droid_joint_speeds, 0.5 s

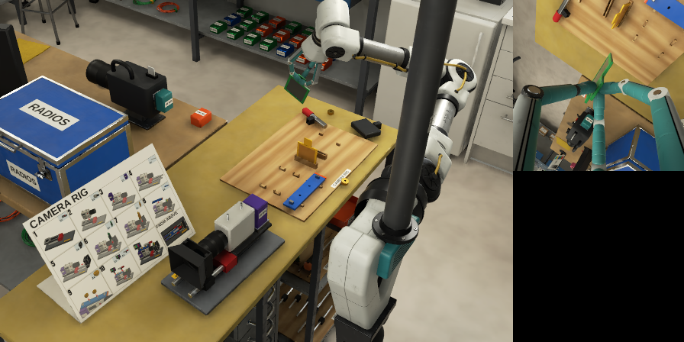R joints 138 82 -105 126 84 -103 -49, 489 -485 381, 43 -26 -87, 9 97 -24, 1, tips 0 -9 199, 5 4 198, -4 3 199. Torso joints 402. Base. Camera -286 839 1300, 44 -63 -64, -82 -58 1

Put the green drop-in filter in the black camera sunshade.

[-0.05, -0.23, 0.12, 0.28, 0.24, 0.16, 0.60, 1.00, -0.002, 0.000, -0.001, -0.001, 0.000, 0.002, -0.003, 0.002, 0.002, -0.001, 0.000, 0.000, 0.000]
